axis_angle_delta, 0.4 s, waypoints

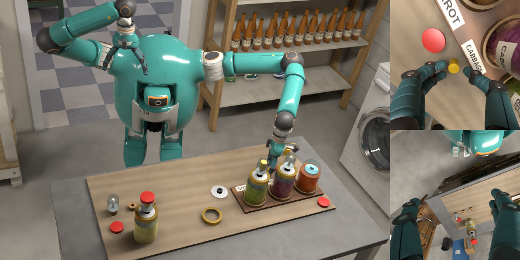R 282 -114 397, 0 0 -100, 0 100 0, 126, tips 0 -75 146, 12 74 147, -12 74 147. L 399 478 59, 1 0 -100, 97 -23 1, 30, tips 0 24 146, 12 -24 146, -12 -24 147. Base. Camera 1677 14 1259, -77 8 -63, 3 99 10

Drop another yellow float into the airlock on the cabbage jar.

right position: 0.0 0.0 0.0
left position: 0.1 0.0 -1.4; rotation: 0.10 -0.95 0.29 0.1; gripper: 1.5; thumb: 0.0 -0.9 0.0; index: 0.0 0.7 0.0; middle: 0.0 0.8 0.0
base: 0.0 0.0 0.0
